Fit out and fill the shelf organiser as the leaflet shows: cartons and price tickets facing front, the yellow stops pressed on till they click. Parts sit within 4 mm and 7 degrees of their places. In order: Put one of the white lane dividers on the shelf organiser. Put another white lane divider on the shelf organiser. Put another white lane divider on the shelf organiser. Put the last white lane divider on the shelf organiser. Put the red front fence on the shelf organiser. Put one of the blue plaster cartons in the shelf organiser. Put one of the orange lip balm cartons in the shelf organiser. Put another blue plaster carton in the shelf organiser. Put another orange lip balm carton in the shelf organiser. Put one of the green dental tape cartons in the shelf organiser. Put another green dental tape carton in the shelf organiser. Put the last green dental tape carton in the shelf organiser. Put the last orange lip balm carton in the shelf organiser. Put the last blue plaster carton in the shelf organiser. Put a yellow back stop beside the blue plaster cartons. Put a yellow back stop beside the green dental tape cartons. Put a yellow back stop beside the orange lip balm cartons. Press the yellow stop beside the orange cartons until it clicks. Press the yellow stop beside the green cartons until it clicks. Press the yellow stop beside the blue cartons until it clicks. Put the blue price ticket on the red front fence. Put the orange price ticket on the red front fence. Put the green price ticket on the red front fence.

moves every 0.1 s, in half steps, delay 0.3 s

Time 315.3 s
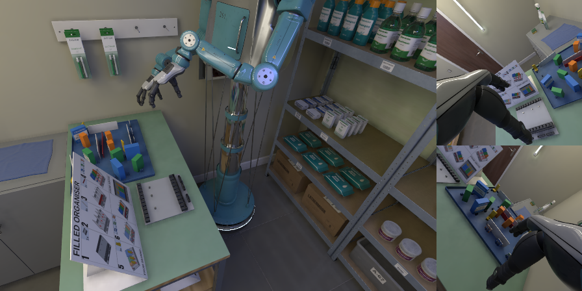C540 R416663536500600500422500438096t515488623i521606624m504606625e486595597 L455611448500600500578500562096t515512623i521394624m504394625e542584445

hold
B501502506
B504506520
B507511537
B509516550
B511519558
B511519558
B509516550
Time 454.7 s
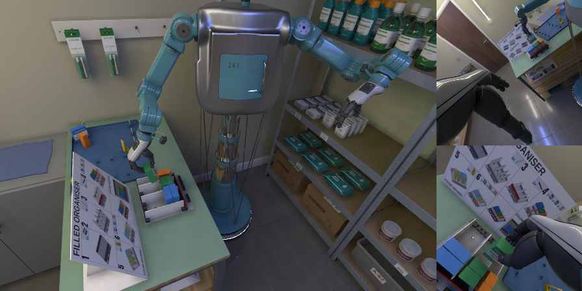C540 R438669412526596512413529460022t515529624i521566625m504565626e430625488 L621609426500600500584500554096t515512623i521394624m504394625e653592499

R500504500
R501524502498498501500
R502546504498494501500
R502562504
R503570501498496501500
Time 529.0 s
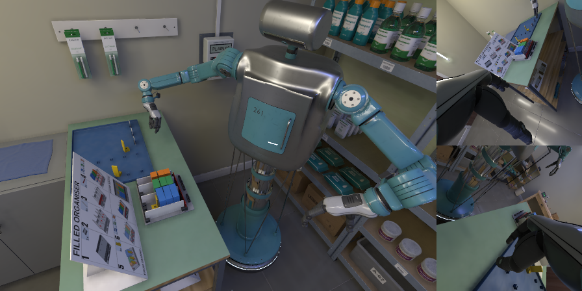C540 R423688505482597481565497424021t515522624i515572625m507544574e479626547 L580639336500600500598500482096t515512623i521394624m504394625e656618366

hold
R494498487502516499500
R488496473503534497500
R481498458504552494500
R475498445505566491500
R473496440505572491500
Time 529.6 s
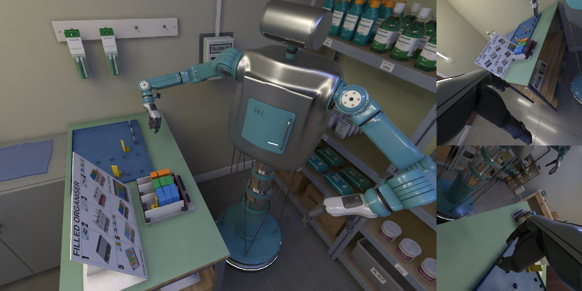C540 R423688504482597483561497421021t515522624i515572625m507544574e479626547 L580639335500600500598500482096t515512623i521394624m504394625e656618366

R470496439502572490500
R471498441500568491500e496502495
R473498444499564492500
R474496446499560492500
R474496448497558493500
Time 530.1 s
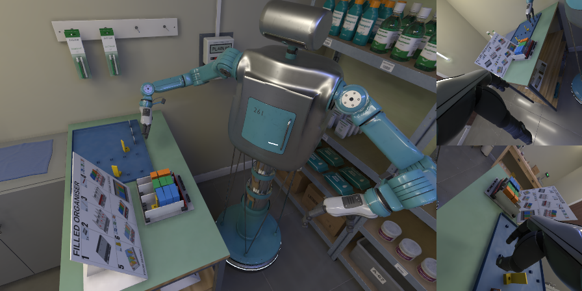C540 R416687491484599497507498400021t515522624i515572625m507544574e481629546 L580639335500600500598500482096t515512623i521394624m504394625e656618366

R474498448497558493500
R472498447497560493500
R469498441494564492500e485542447
R468498433491568491500e488556429
R461498423490576492500e486560405
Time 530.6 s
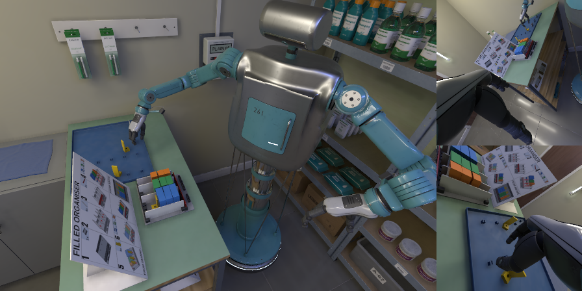C540 R409687477492600503453499412021t515522624i515572625m507544574e477631542 L580639335500600500598500482096t515512623i521394624m504394625e656618366

R455496415488584492500
R454498407484588494500
R456500408485584496500
R466508425488564499500
R477516449491542500500
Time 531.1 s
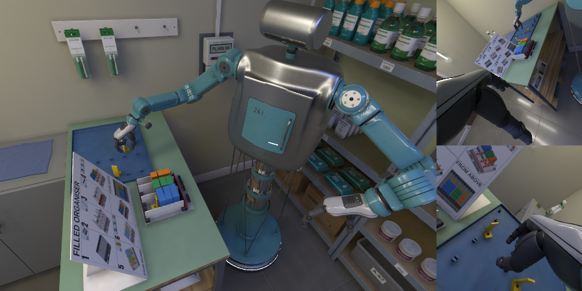C540 R399686458501600497408500461021t515522624i515572625m507544574e472644520 L580639335500600500598500482096t515512623i521394624m504394625e656618366

R489516476496522500500
R497508493
hold
hold
hold
